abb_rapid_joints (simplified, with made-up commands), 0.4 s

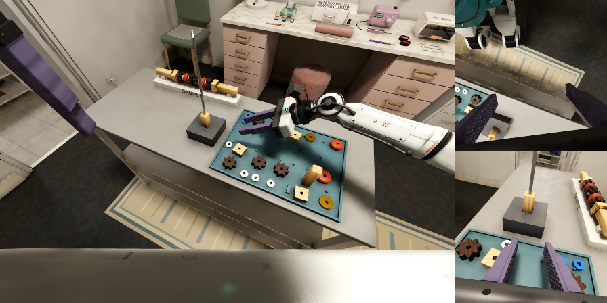R joints 61 46 -77 89 -68 37 -53, 555 -61 821, 27 78 -56, 95 -32 0, 48. L joints 143 64 -104 122 128 -106 67, 300 270 1084, 0 0 -100, -11 99 0, 128. Torso joints 300. Camera 142 0 1258, 57 0 -82, 0 -100 0
T_ROB_R: MoveAbsJ [61.3,45.6,-77.3,88.8,-67.8,36.6,-52.8], v10, fine, tool0;
T_ROB_R: g_MoveTo 48.1;
T_ROB_L: MoveAbsJ [143.5,63.6,-104.2,121.6,128.1,-106.3,66.8], v10, fine, tool0;
T_ROB_L: g_MoveTo 128.0;
Set_torso [299.9];

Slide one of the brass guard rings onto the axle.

T_ROB_R: MoveAbsJ [61.2,50.0,-72.0,78.2,-59.7,55.9,-70.6], v300, fine, tool0;
